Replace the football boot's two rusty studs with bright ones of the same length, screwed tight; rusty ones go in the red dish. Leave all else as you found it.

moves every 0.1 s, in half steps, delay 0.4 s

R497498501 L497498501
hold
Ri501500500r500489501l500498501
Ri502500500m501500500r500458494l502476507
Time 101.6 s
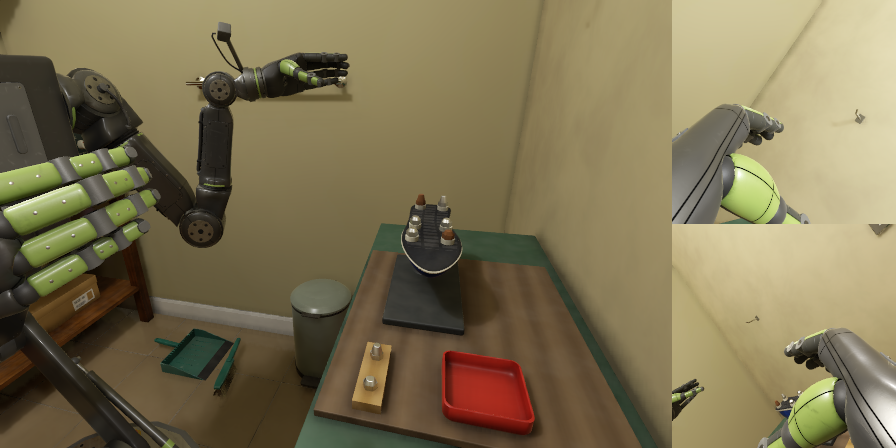C522 R449519321519503598590461483096t515488623i521606624m504606625r487607622l472604602e347529255 L497496450592509461461533414096t515512623i521394624m504394625r487393622l472396602e424575445

Rm502500500r502436467l506446496
Rm502500500r503448447l507438468
Ri501500500r502475456l504461454
Rl502488462
hold
Rr500501495l501500494
Rl500500498 Lt507496501i500497499m500499500
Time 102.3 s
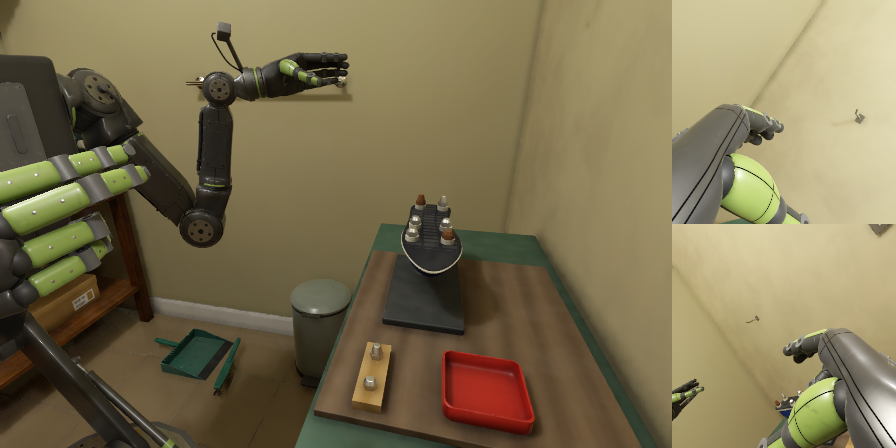C522 R449519321519503598590461483096t515488623i523606624m506606625r490540581l478542588e347529255 L497495449592509461461533414096t515512623i521394624m504394625r487393622l472396602e424575445

Lt537474501i501491496m500491499r500496499
Lt558443487i503475486m500478495r499487495l497496497
Lt551418467i505469479m500461482r497472485l494491493
Lt512411453i505470475m500464479r496469480l490484486
Lt487436462m500480487r496478484l491484485
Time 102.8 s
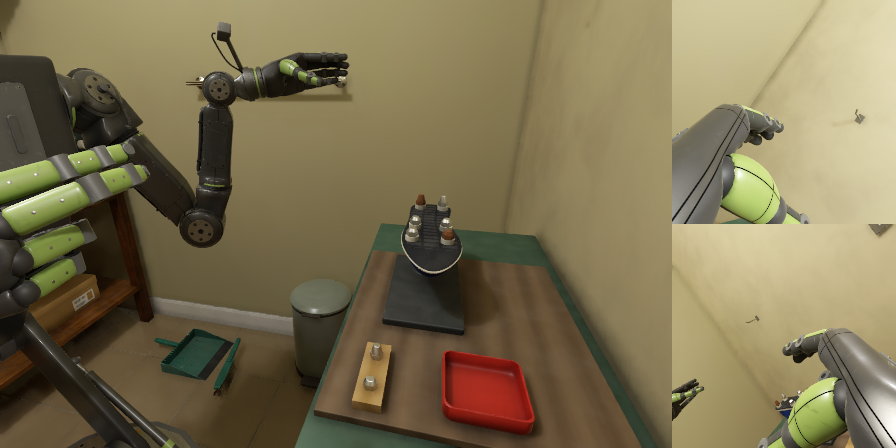C522 R449519321519503598590461483096t515488623i524605624m506606625r490540567l479539560e347529255 L497495450592509461461533414096t519510624i521393624m504393625r487393622l472396602e424575445

Lt480466480i501494493m501491492r498489489l493487486
Lt485487493i500497496m501496496r499495495l497494493
Lt492495498l498496495
L500498487504506500500t496498499l499498497
L504496465513516499500t500500501r500500499
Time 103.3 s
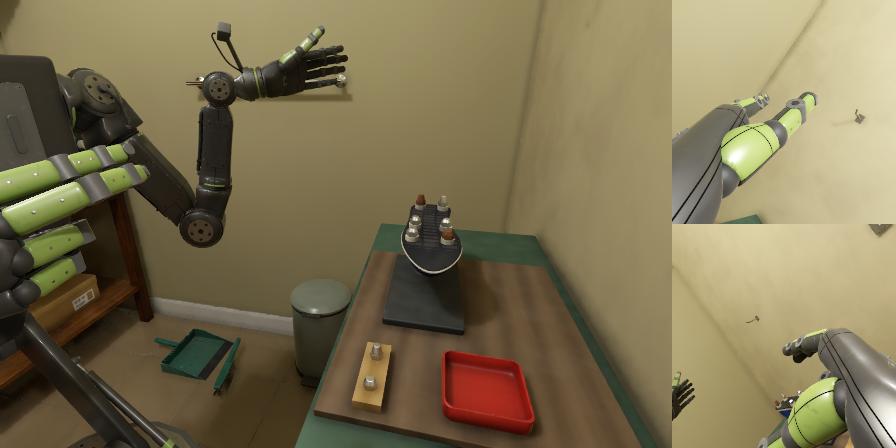C522 R449519321519503598590461483096t515488623i524605624m506606625r490540567l478539560e347529255 L497495450592509461461533414034t567404578i526359600m504350606r483358601l463382591e424575445

L505494446522522498500t499500500r500499498l499498497
L503496433527526497500
L502500426530532498500t501500499r500499498
L497502420532534499500t498499500
L492508418533536497500t499499500
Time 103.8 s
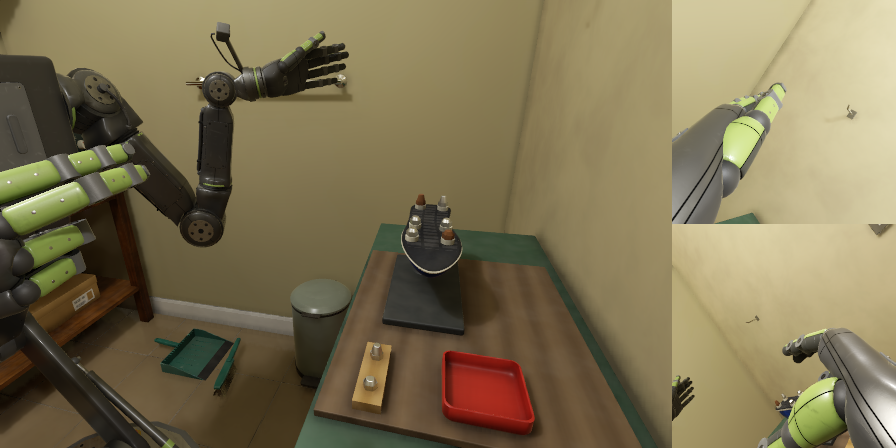C522 R449519321519503598590461483096t515488623i524605624m506606625r490540567l478539560e347529255 L498495444589511455455540420029t557397575i526359601m505347602r483356598l461379588e424574448

L485514413536540496500e500480558
L479520411539542497500
L474526414539544497500t501500500
L468532418541546498500
R499498502 L463540422542546496500
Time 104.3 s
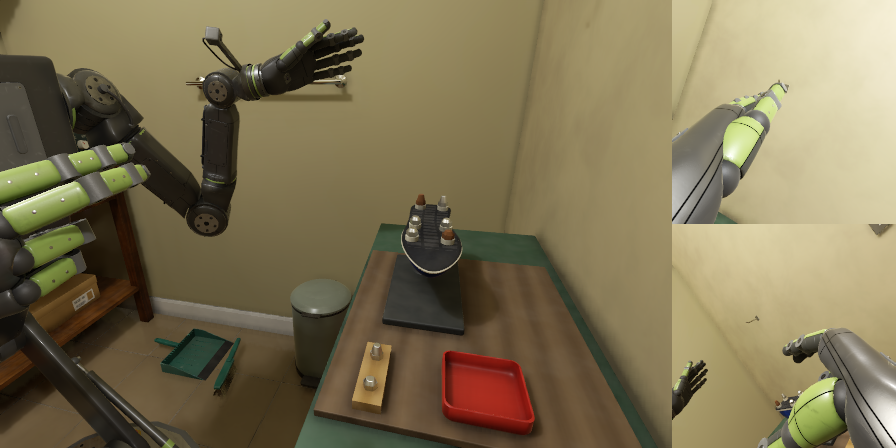C522 R449519321519503598590461483096t515488623i524605624m506606625r490540567l478539560e347529255 L497497421572526435436561453028t556396575i526359601m505347602r483358601l460379587e424571460

L455544430542546496500
L452548440544546497500t498499500
L450552450544546497500
L447556459544546497500
L446556472542546496500t501500500
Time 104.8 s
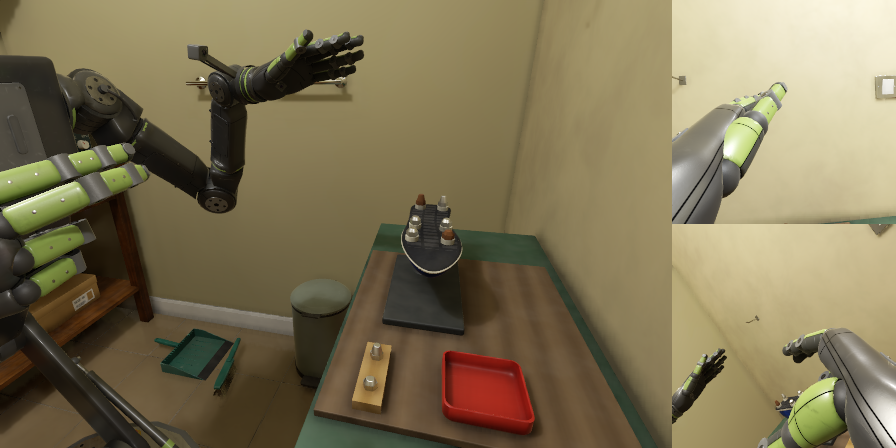C522 R449519321519503598590461483096t515488623i524605624m506606625r490540567l478539560e347529255 L488507397544552427430571509029t557397574i526359601m505347602r483358601l460379587e427560475

L447556483541546498500
L450554492541544498500l500498497e518474502
L452552502539542497500t499500500
L456548509537540499500
L462542516535538498500
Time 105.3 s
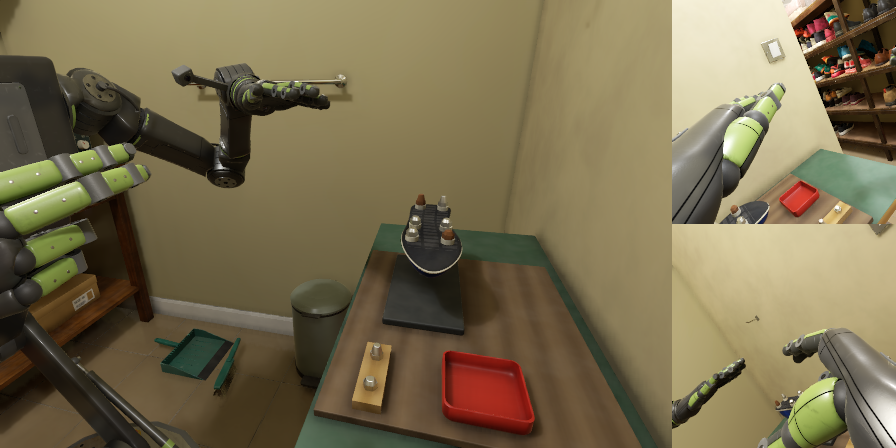C522 R449519321519503598590461483096t515488623i524605624m506606625r490540567l478539560e347529255 L473524386517580442448557563028t556396574i526359600m505347602r483358601l460379587e431548483

L468538522533534497500
L472534524530532498500
L476528525526528499500
L480522525522524498500
L487514519515516499500
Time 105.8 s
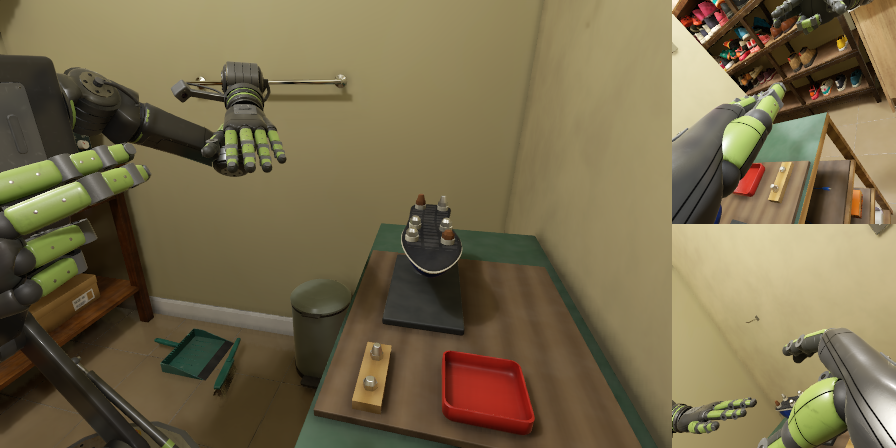C522 R449519321519503598590461483096t515488623i524605624m506606625r490540567l478539560e347529256 L462539389502596471479529593028t556396574i526359600m505347602r483358601l460379588e435543483

hold
L499498504502502501500
L499498502
hold
hold
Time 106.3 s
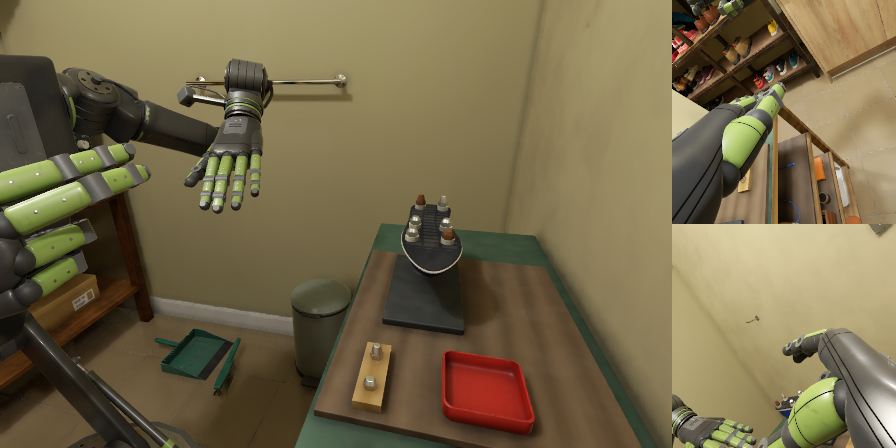C522 R449519321519503598590461483096t515488623i524605624m506606625r490540567l478539560e347529256 L457545395500600491500509600029t556396574i526359600m505347602r483358601l460379587e437541482

R499496502497502497500
R503494503492506493500
R507492505486508491500e506484496
R511490504481512489500e508476495
R514488503476514485500e510476495
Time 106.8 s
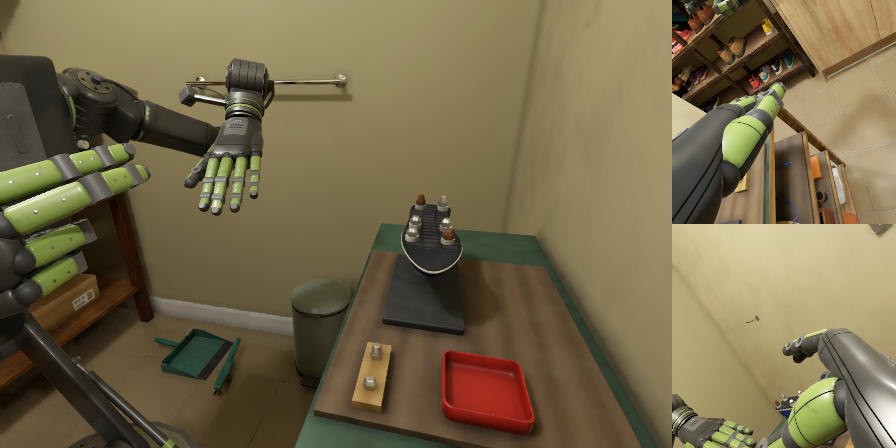C522 R449519321520503598590460483096t515488623i524605624m506606625r490540567l478539560e347529256 L457545395499600491501509600029t556396574i526359600m505347602r483358601l460379587e437541482

R516488504472516483500e506480496
R518490502466520481500e506476496
R517492500460522481500e506470496
R516494497454522481500e504466495
R515498493449522483500e502462494
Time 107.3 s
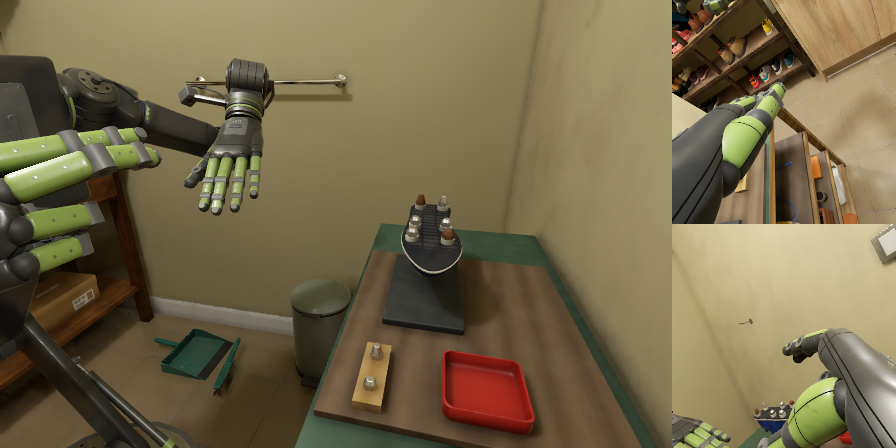C522 R452517321530517594583448482096t515488623i524605624m506606625r490540567l478539560e348526255 L457545395499600491501509600029t556396574i526359600m505347602r483358601l460379587e437541482

R513502488446522484500e501464496
R511504483443520486500
R506508479440518489500e494462498
R501512475439516492500e491468497
R493514474438514494500e487470500 Le500502500
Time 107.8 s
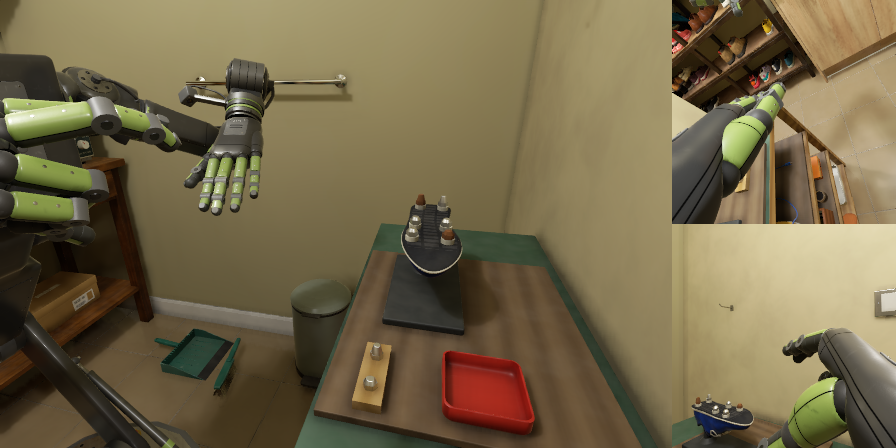C522 R459518318555548568569428496096t515488623i524605624m506606625r490540567l478539560e349515253 L457545395499600491501509600029t556396574i526359600m505347602r483358601l460378587e437540482

R489512472437510496500e487468501
R486514469441508499500e487470501
R483514470446506502500
R483512472452502504500
R480512478456500505500
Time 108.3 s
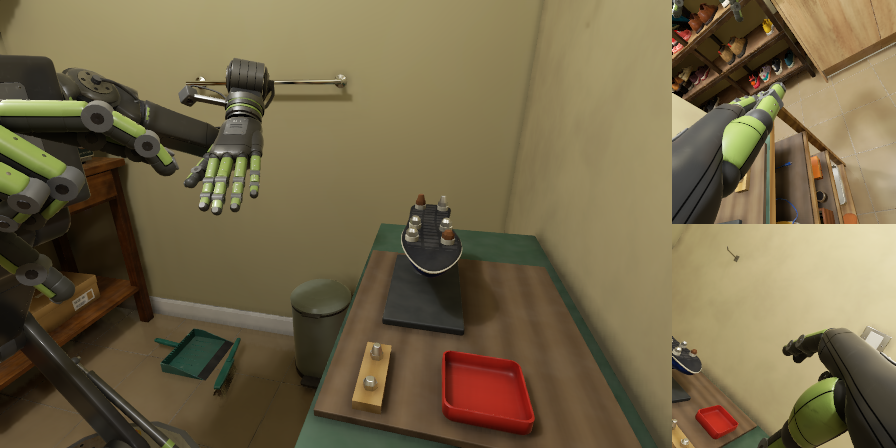C522 R459522309565572525566430529096t515488623i524605624m506606625r490540567l478539560e346506253 L457545395499600491501509600029t556396574i526359600m505347602r483358601l460378587e437541482

R480510480462500505500
R483506483471498504500e490484503
R485504488477498504500
R489502494484498503500
R494502498 Ll500498497
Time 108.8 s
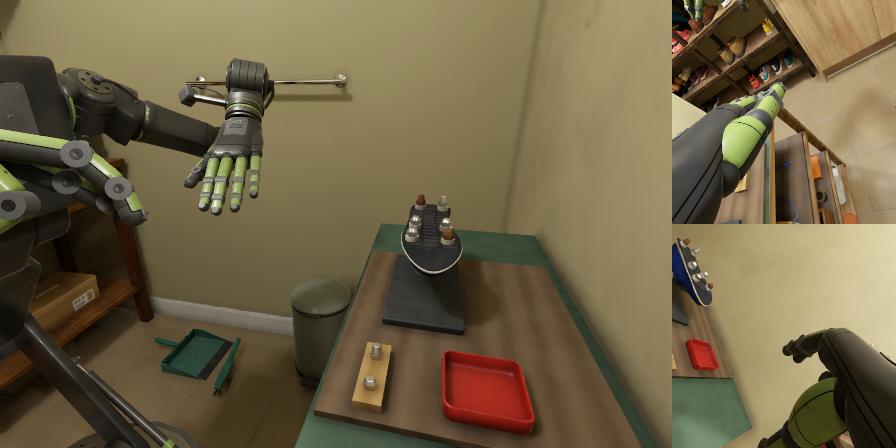C522 R455526301563577492568449552096t515488623i524605624m506606625r490540567l478539560e343502253 L457545395499600491501509600029t556396574i526359600m505347602r483358601l460378587e437541482

R498498499498500499500
Ll500498498
hold
R497498501 Ll499498497
hold
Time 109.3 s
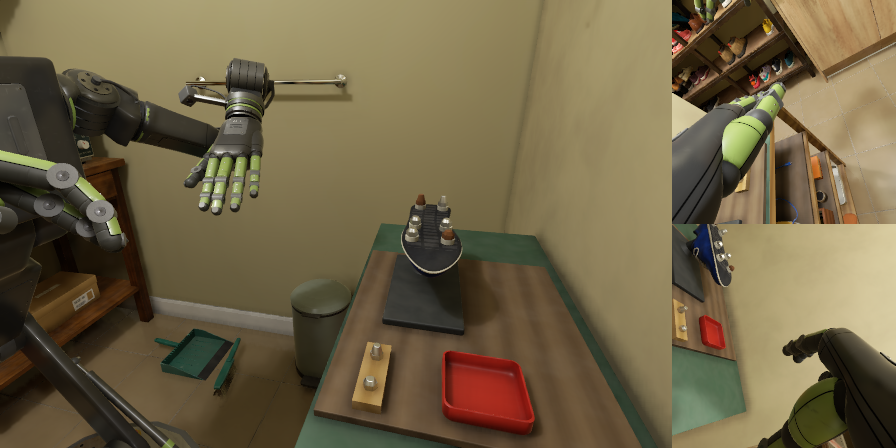C522 R453528298562576481569460560096t515488623i524605624m506606625r490540567l478539560e342500253 L457545395499600491501509600029t556396574i526359600m505347602r483358601l461378587e437541482

hold
R497496503 Ll500501501
hold
hold
hold
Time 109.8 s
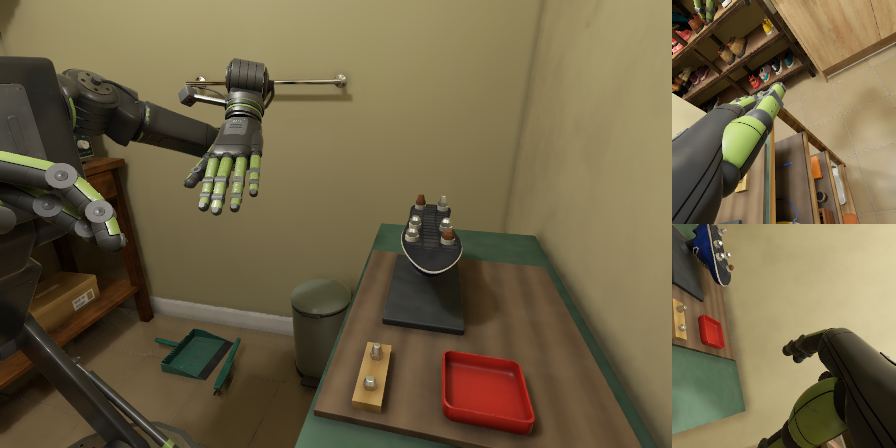C522 R452528298562576481569460560096t515488623i524605624m506606625r490540567l478539560e341500253 L457545395499600491501509600029t556396574i526359600m505347602r483358601l460376584e437541482

B502503502
B507510505
B513518510
B518527514
B523535519
B528542522
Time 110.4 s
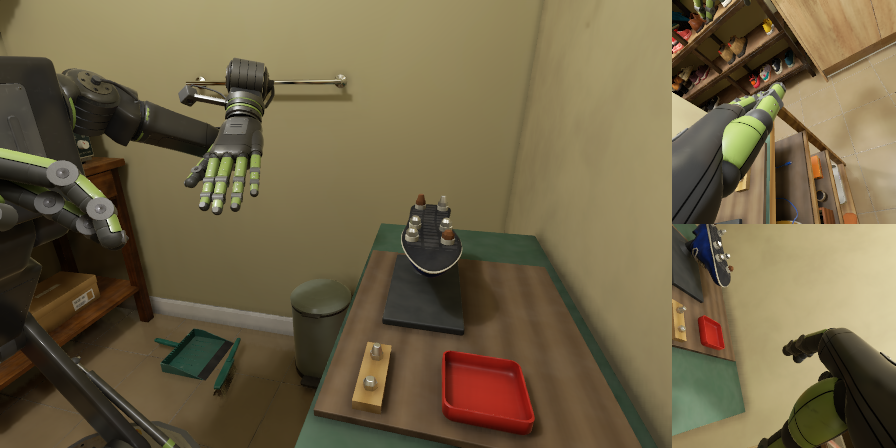C522 R454527300562576482568459561096t515488623i524605624m506606625r490540567l478539560e344500254 L457545396500600491500509600029t556396574i526359600m505347602r483358601l460377585e438541484

B532547525
B534551527
B535554529
B536555530
R497496503 B536555529
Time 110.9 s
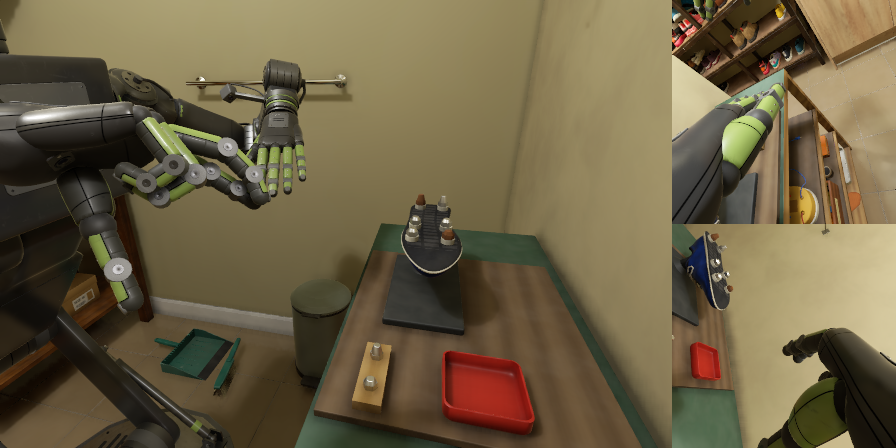C522 R479527323563576486563460566096t515488623i524605624m506606625r490540567l478539560e373500269 L476545420500600491493509599029t556396574i526359600m505347602r483358601l460377585e449541505

B536554528
B534550527
B531546525
B527541522
R495498496500500500500 B523534518
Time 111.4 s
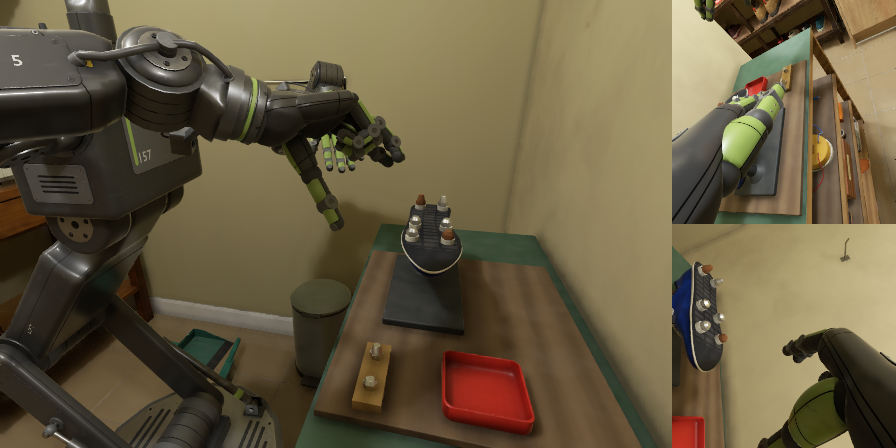C522 R514527360564576493556460572096t515488623i524605624m506606625r490540567l478539560e413500295 L500545456501600491482509598029t556396574i526359600m505347602r483357601l460377585e464541537

B517526514
B512518510
R494498493 Li500499499 B507509505
hold
hold
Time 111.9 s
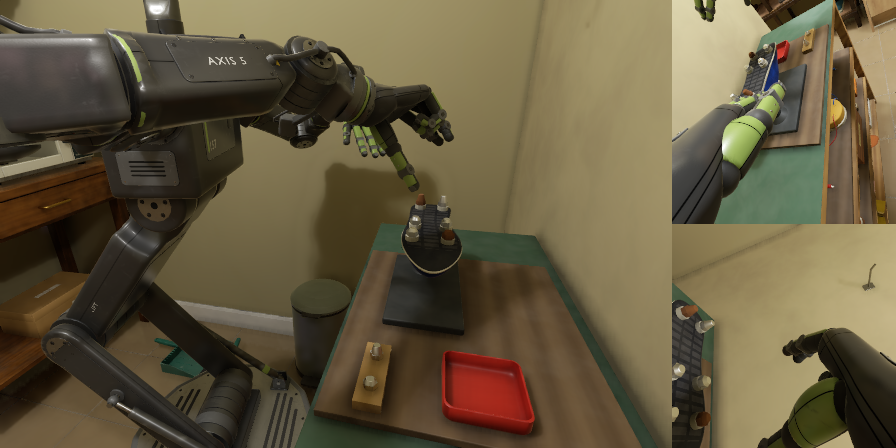C522 R534527388564577498550460577096t515488623i524605624m506606625r490540567l478539560e437500313 L513546482502600491474509596029t556396574i526358600m505347602r483357601l460377585e470541558

Li500499498
hold
hold
Li500500499
hold
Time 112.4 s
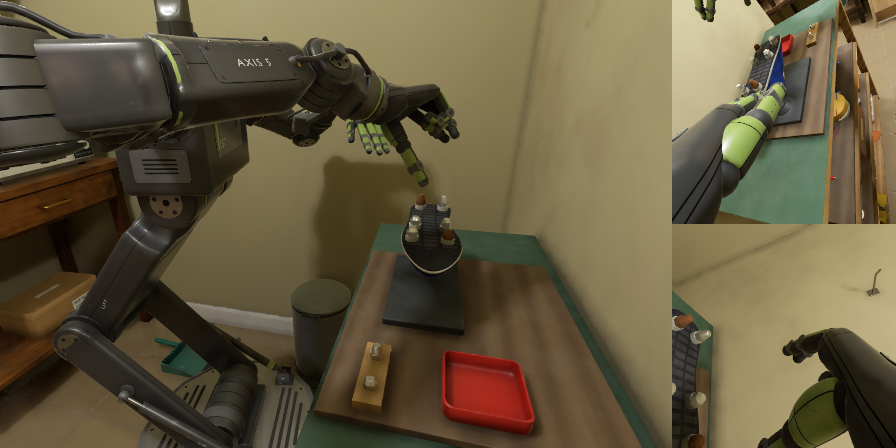C522 R537527391564577499549460577096t515488623i524605624m506606625r490540567l478539560e443500318 L515545486502600491473509596029t556396574i526358599m505347602r483357601l460377585e472541564

Li500499499
Li501496495
hold
R498500506501502503500t500511501i500485501m500488500 L500504500
R500504513506508507500 L501516498
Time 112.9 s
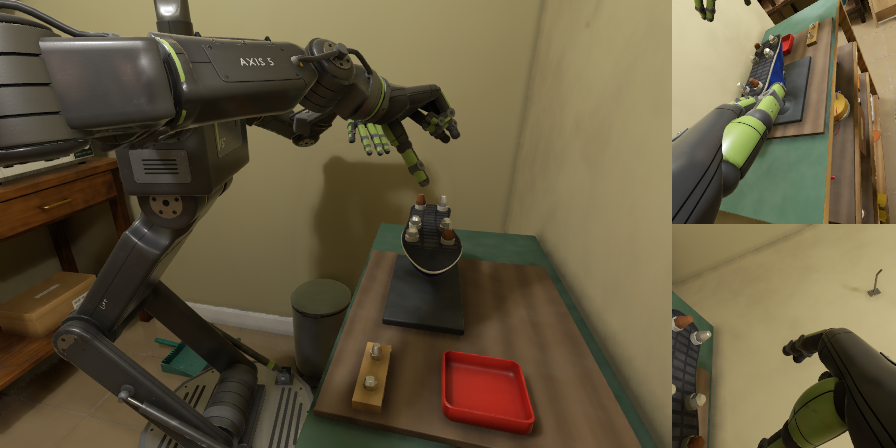C522 R537528392564577499549460577096t515488623i524605624m506606625r490540567l478539560e443500318 L515545486502600491473509596028t556396574i526361602m505347602r483357601l460377585e472541564

R502506524512516513500t500513501i500487500m500488500 L503528497
R505506538518526521500t500512500i500490500m500488500 L503536497
R507508551524536528500t500513500i500488500m500488500 L505542498
R510510561524544532500t500512500i500488500m500488500 L506546496
R510512565524548534500t500511500i500489500m500488500 L507550494
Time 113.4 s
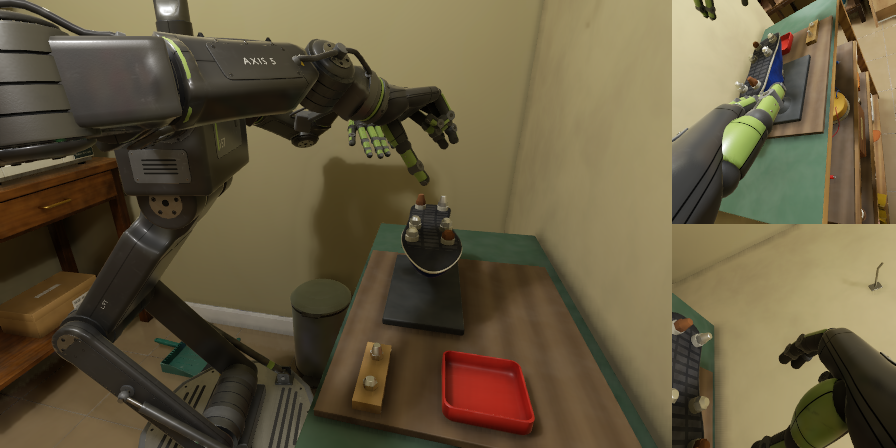C522 R538529394560580499556459572079t515499624i524590625m506595625r490540567l478539560e447499319 L516549486502600491473509596028t556396574i526360601m505347602r483357600l460377585e471543564

R510512565522550534500t500511500i500489500m500488500e598462570 L507552494
R510512565519554535500t500510500i500495500m500488500e595456584 L507552494
R510512565515554535500t500509500i500495500m500495500 L507550494501502498500
R510512561509550533500t500503500m500496500 L507546494
R510510553506546530500i500499500m500499500 L506542496
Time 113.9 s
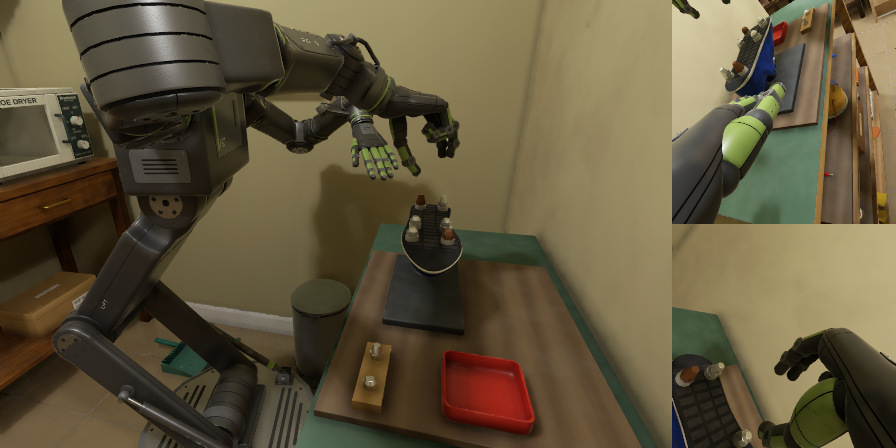C522 R540533410533594499589470533043t515517624i524573626m506576625r490540567l478539560e471491332 L518562484502600491473509596028t556396574i526360601m505347602r483357600l460377585e468548563

R506508541504538523500t500506499i500496499m500495499r500500499l501500499 L504538495
R503504527501524515500t500501500i500499500m500499500l501500500 L502530494
R500500513501512509500t500507499i500496499m500496499r500500498l500500499 L500518496
R499498504501506503500t500499500i500501500m500502500r501500500l500500501 L499506497
Rr500500501
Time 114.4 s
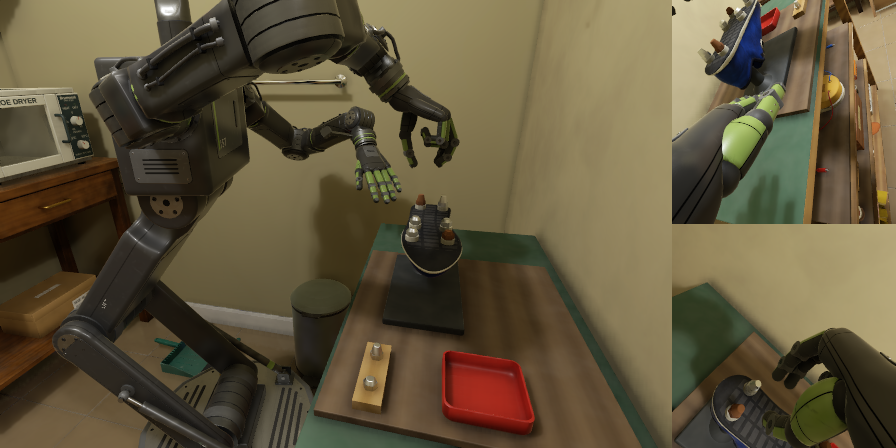C522 R542537426503600499599497487029t515524624i524569625m506568625r490540566l479539560e490484356 L520575483502600491474509596028t556396574i526360601m505347602r483357600l460377585e465553561

Rr500500501l500500501
L499498497
hold
hold
R497498497 L497494497
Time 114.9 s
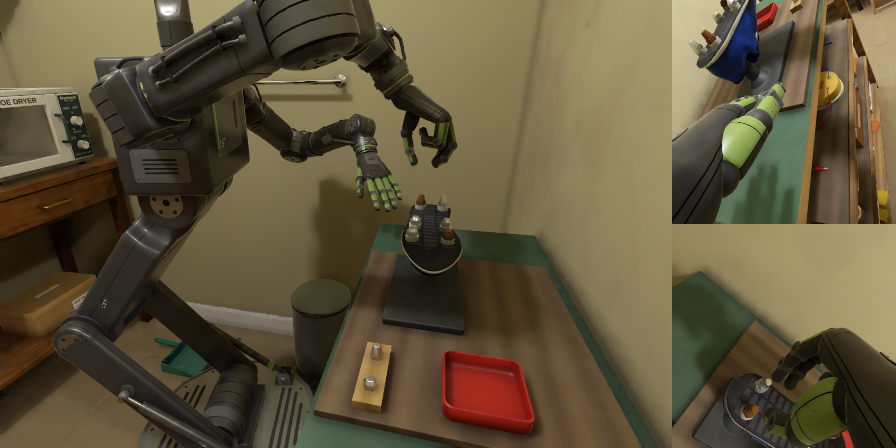C522 R542537428500600499598500481027t515526624i524568625m506569625r490540566l478539560e492484360 L521578482502600491474509596028t556396574i526360601m505347602r483357600l460377585e464554561

hold
R499498497 Lr499497497
R499498497
hold
L499500497r500499498
R496502499500510500500 L500506487r500500499
R496506499500522500500 L503512475r500501500
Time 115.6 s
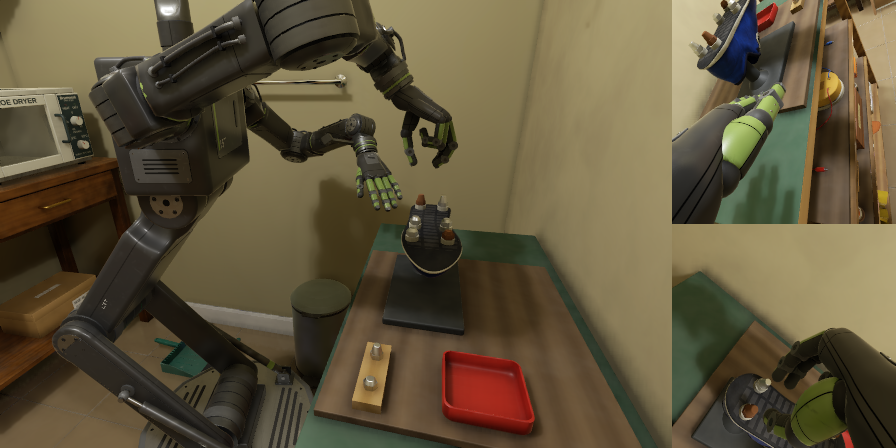C522 R542537428500600499598500481028t515526624i524568625m506569625r490540566l478539560e492484359 L521578482502600491474509596028t556396574i526360601m505347602r483355598l460377585e465554560

R496510499499538502500e515494535 L504518465
R497514497499556502500e520494550 L505522457
R497518497500572500500e524500562 L506526453
R496522499500580500500e522494572 L507528451
R496524499498582499500e517490575 L509526448
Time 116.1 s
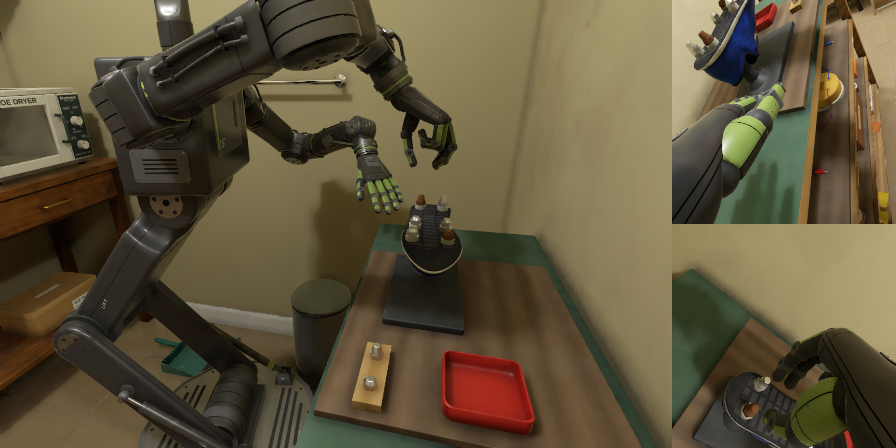C522 R542538427499600500595501470028t515526624i524568625m506569625r490540566l478539560e494483363 L521580478502600491474509596028t556396574i526360601m505347602r482355597l460377585e467556557

R496520499498582499500e514494571 L511522447i500497496
R495518496500574500500e509494563 L510518448
R495516496500564500500e503490555 L509516452
R497510497500546500500e503496539 L508512460
R498504499500528500500 L507506469
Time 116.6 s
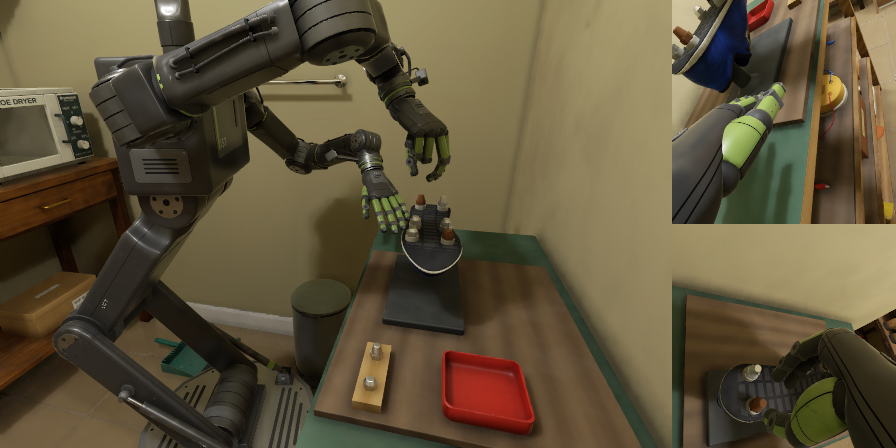C522 R541544427499600499553500415028t515526624i524568625m506569625r490540566l478539560e499482382 L524588465502600491474509596028t556396574i526360601m505347602r482355597l460377585e472562546

R496502499500514500500 L502504482
hold
hold
hold
hold
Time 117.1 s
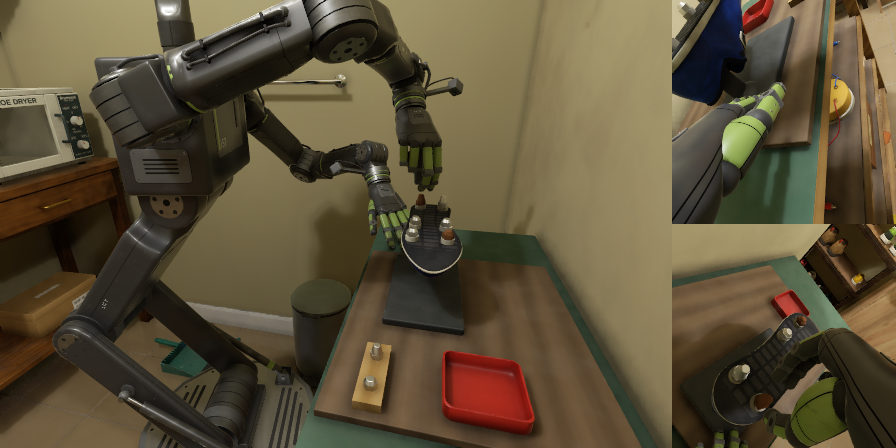C522 R541548427499600500510500400028t515526624i524568625m506569625r490540566l478539560e500481390 L527592454502600491474509596028t556396574i526359601m505347602r482355597l460377585e476565538

hold
hold
R499498497 L497498501
hold
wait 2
R496506499t500503500m500499500l501500499 L499504497
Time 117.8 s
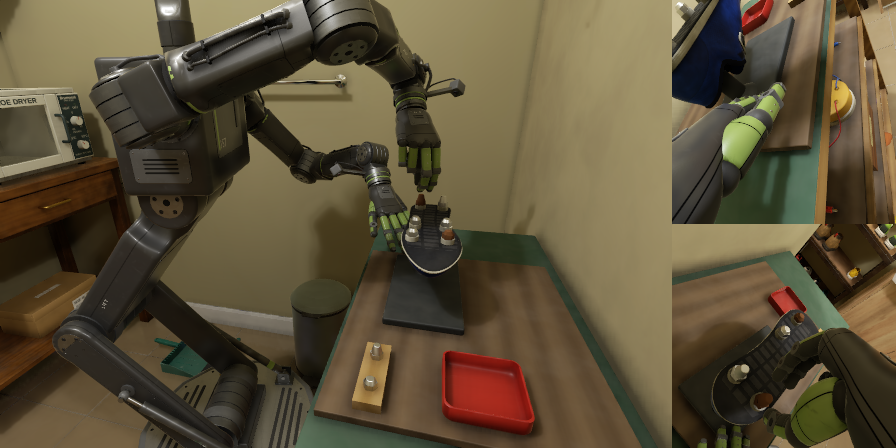C522 R541548427498600500509500400028t515526624i524568625m506569625r490540566l478539560e500481390 L527592454502600491474509596028t556396574i526359601m505347602r482355597l460377585e475565539

R496514499t501508499i500497500m500496499r500500498l501500498 L498512499
R494522498t500503500i500499500m500499500r500500499l500500499 L498518499
R492526497501500498500t500498500 L498522499
R494526498r500500501l500500501 L496522500
R496520499 L495524502
R498514499 L495526502r500501501
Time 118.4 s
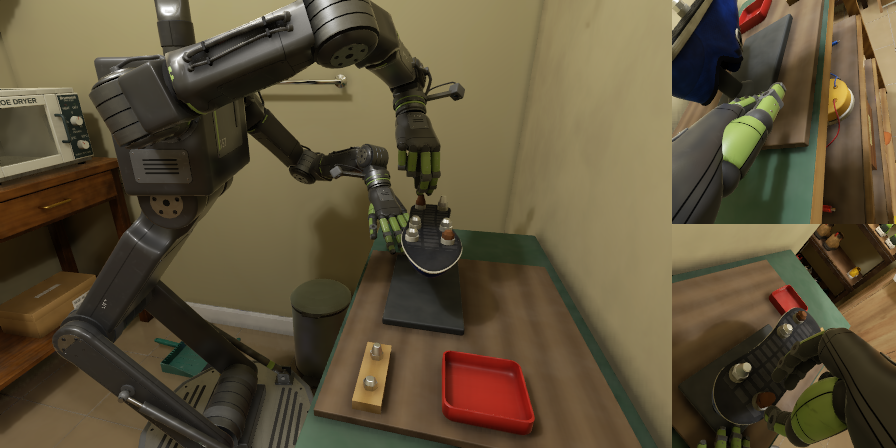C522 R541551427499600500509500400020t516531624i524566625m506566625r490540565l479539559e501483390 L527594455502600491474509596029t556396574i526359601m505347602r482355597l460377585e474566539

R499510497 L497524501m500504505r500501502
L496520500r501503505
Lm499505507
L496514499m499506508r500504505
Lm499507509r500506507
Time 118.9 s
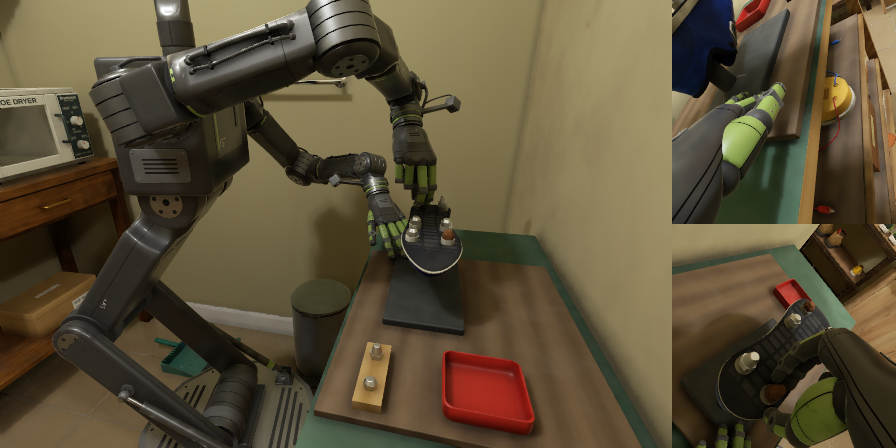C522 R540556427499600500509500400026t515527624i524567625m506567625r490540566l479539560e502486390 L527598455504599488474513596031t556396574i526359600m505341595r482352593l460377585e472567539

Rt500505500i500495500m500495500 Lm499508510
Rt500504500i500497500m500498500 Lm499509511r500506507
R499500497500498500500t501518495i499492498m500492497r500500498l500500498 Lm499510511r500506507
Rt500503500i500501500m500496500r499500500l501500500 Lm499510512r500507508
R499498497500496500500t500498501r500500501 Lm499511513r500507508
